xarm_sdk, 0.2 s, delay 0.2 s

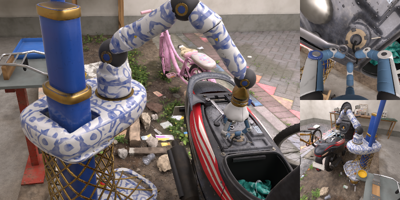R 255 -446 26, 4 7 -100, -55 -83 -8, 28, tips 0 -22 132, 19 11 132, -19 11 133. Base. Camera -696 -800 705, 68 55 -49, 64 -77 3
arm.set_servo_cartesian([254.9, -445.6, 25.8, -175.5, 0.0, -33.7])
arm.set_gripper_position(166)
arm.move_thumb(0.0, -21.7, 131.9)
arm.move_index(18.9, 10.9, 132.3)
arm.move_middle(-19.2, 11.0, 132.5)
base.move(0.0, 0.0, 0.0)

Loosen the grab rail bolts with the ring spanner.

arm.set_servo_cartesian([269.0, -454.8, 30.1, -175.7, -0.1, -31.3])
arm.set_gripper_position(170)
arm.move_thumb(0.0, -22.5, 132.7)
arm.move_index(19.4, 11.3, 132.8)
arm.move_middle(-19.3, 11.7, 132.6)
base.move(0.1, -0.1, 0.0)
